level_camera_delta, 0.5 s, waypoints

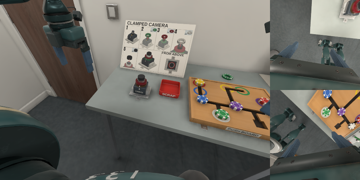R 326 191 197, 0 100 0, 78 0 62, 110. L -204 204 368, 0 100 0, 91 0 -42, 110. Base. Head 25 41. Camera 1277, 0 66 75, 100 0 0

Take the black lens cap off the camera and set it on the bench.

R500500500500500500500 L500500500 B514469653
